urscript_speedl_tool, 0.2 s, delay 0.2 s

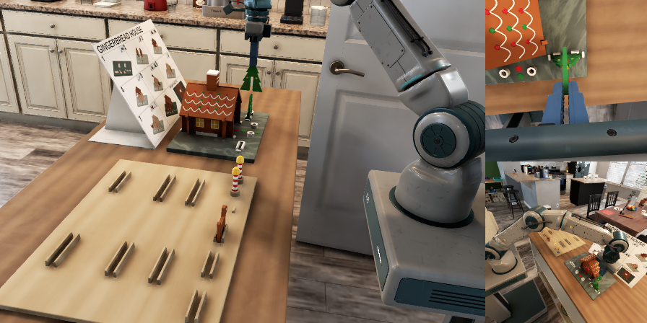R 52 320 1248, 0 100 0, 17 0 99, 5. Base. Camera 513, 3 47 88, 100 -6 0

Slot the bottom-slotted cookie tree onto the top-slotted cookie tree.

speedl(in_tool([-0.002, 0.000, 0.050, 0.00, 0.00, 0.00]), a=5)
rq_move(255)
set_base([0.000, 0.000, 0.00])
